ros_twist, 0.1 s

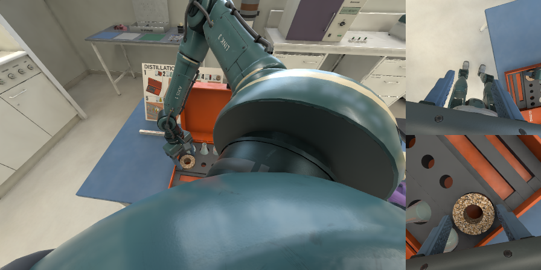R 305 -269 49, -29 0 -96, 4 100 -1, 73. L 360 104 434, 9 1 -100, 0 -100 -1, 60. Base. Head -55 50. Camera 74 -63 571, 37 -53 -77, -82 -57 0

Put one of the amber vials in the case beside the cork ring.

right_twist: {linear: {x: -0.005, y: 0.008, z: 0.059}, angular: {x: 0.00, y: 0.00, z: 0.00}}
right_gripper: {position: 0.073}
left_twist: {linear: {x: 0.000, y: 0.000, z: 0.000}, angular: {x: 0.00, y: 0.00, z: 0.00}}
left_gripper: {position: 0.060}
cmd_vel: {linear: {x: 0.000, y: 0.000}, angular: {z: 0.00}}
head: {pan: 0.00, tilt: 0.00}
